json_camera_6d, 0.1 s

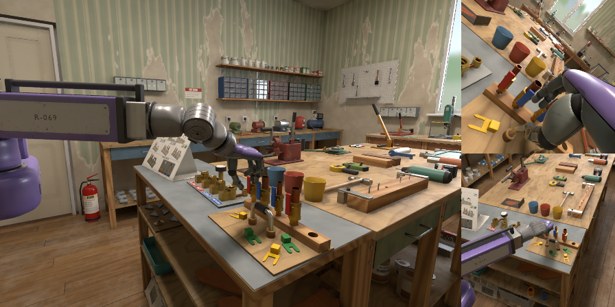R 47 79 650, 18 93 31, 79 -33 52, 34, tips 15 24 121, 24 73 123, 6 72 123, -8 31 78, -18 32 70. Base. Camera 323, 0 -98 -18
{"arm": {"position": [0.047, 0.079, 0.650], "rotation": [-0.587, -0.153, 0.795, 0.789, -0.329, 0.519], "gripper": 0.034, "thumb": [0.015, 0.024, 0.121], "index": [0.024, 0.073, 0.123], "middle": [0.006, 0.072, 0.123], "ring": [-0.008, 0.031, 0.078], "little": [-0.018, 0.032, 0.070]}, "base": [0.000, 0.000, 0.000]}

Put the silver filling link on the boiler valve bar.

{"arm": {"position": [0.068, 0.098, 0.617], "rotation": [-0.514, -0.149, 0.845, 0.829, -0.339, 0.445], "gripper": 0.036, "thumb": [0.015, 0.022, 0.122], "index": [0.024, 0.073, 0.123], "middle": [0.006, 0.073, 0.123], "ring": [-0.008, 0.031, 0.077], "little": [-0.018, 0.032, 0.072]}, "base": [0.000, 0.000, 0.000]}
